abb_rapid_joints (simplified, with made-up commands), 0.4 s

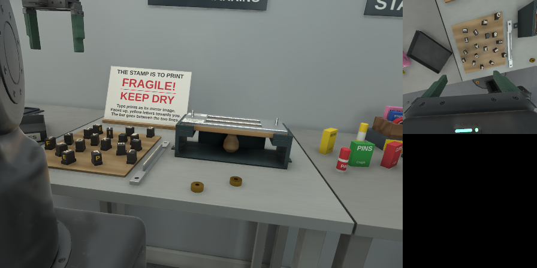R joints -32 24 88 0 68 42, 472 177 249, 0 0 -100, -18 -98 0, 110. Torso joints 468. Base. Camera -85 -207 251, 95 8 -31, 10 -99 6
MoveAbsJ [-31.6,24.1,88.2,0.0,67.9,42.2], v10, fine, tool0;
g_MoveTo 110.0;
Set_torso [468.4];
Set_base [0.0,0.0,0.0];

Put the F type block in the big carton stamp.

MoveAbsJ [-34.2,31.7,93.9,0.0,54.4,82.9], v300, fine, tool0;
g_MoveTo 74.5;
